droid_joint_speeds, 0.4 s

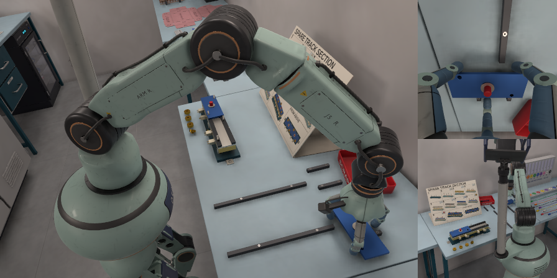R joints 27 49 80 3 46 -89, 520 -275 21, 0 0 -100, 50 87 0, 97, tips 0 -56 146, 49 29 147, -49 28 146. Torso joints 308. Base. Camera 179 -620 677, 7 77 -63, 97 -20 -13

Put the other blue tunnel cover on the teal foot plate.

[0.00, 0.00, 0.00, 0.00, 0.00, 0.00, 0.54, 0.000, 0.031, 0.001, -0.024, -0.016, 0.000, 0.056, -0.034, 0.003, 0.000, 0.000, 0.000, 0.000]
